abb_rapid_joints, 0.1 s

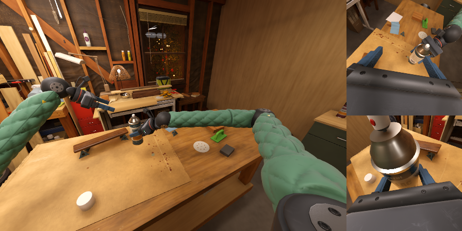R joints 79 57 -85 124 56 -32 -150, 745 -90 1122, 54 68 -49, 78 -62 0, 65. L joints 65 30 -41 103 -90 76 -18, 815 11 1280, 16 -79 -59, -98 -20 1, 110. Torso joints 746. Camera 148 -41 1532, 78 -40 -48, -45 -89 0
T_ROB_R: MoveAbsJ [78.9,57.1,-84.9,124.3,56.5,-32.3,-150.0], vmax, fine, tool0;
T_ROB_R: g_MoveTo 65.4;
T_ROB_L: MoveAbsJ [64.7,30.1,-40.9,102.5,-90.1,76.3,-17.6], vmax, fine, tool0;
T_ROB_L: g_MoveTo 109.7;
Set_torso [745.8];

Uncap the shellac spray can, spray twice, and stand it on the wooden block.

T_ROB_R: MoveAbsJ [76.5,61.4,-83.0,125.2,51.2,-33.7,-144.5], vmax, fine, tool0;
T_ROB_R: g_MoveTo 55.4;
T_ROB_L: MoveAbsJ [65.4,30.1,-40.6,99.3,-89.2,76.9,-20.4], vmax, fine, tool0;
